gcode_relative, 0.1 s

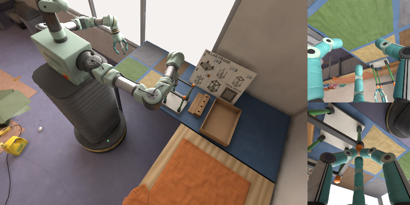R 342 -539 1037, 0 0 -100, -4 100 0, 7, tips 0 -12 146, 10 6 145, -9 6 146. L 443 -22 971, -7 -42 -91, 100 -1 -8, 70, tips 0 43 147, 37 -21 147, -37 -21 147. Base. Camera -296 -799 1875, 46 26 -85, 59 -81 7

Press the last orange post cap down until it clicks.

T1 G91 G1 X0.0 Y0.0 Z0.0 A0.0 B0.0 C0.0 S27.5
T2 G91 G1 X0.0 Y0.0 Z0.0 A0.0 B0.0 C0.0 S70.3
